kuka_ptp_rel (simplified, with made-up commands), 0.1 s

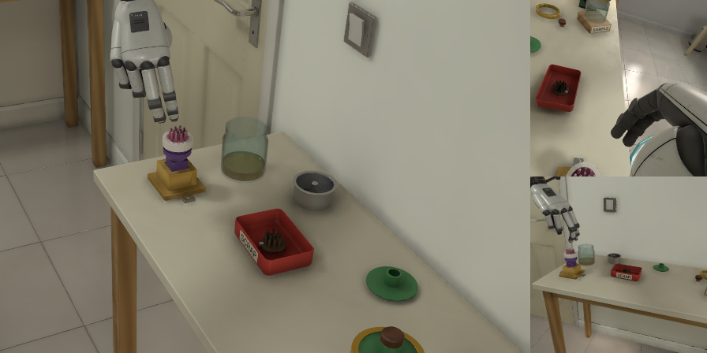R joints -14 21 87 -61 105 111, 627 18 1015, 25 1 -97, -49 -86 -14, 80, tips 21 16 177, 33 117 178, 9 117 178, -14 58 92, -31 56 83. Torso joints 465. Camera -93 -1206 1751, 53 66 -54, 81 -58 9

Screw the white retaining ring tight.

PTP_REL {A1 -0.09, A2 -0.03, A3 -0.03, A4 -0.04, A5 0.13, A6 -0.01}
GRIP(80.1)
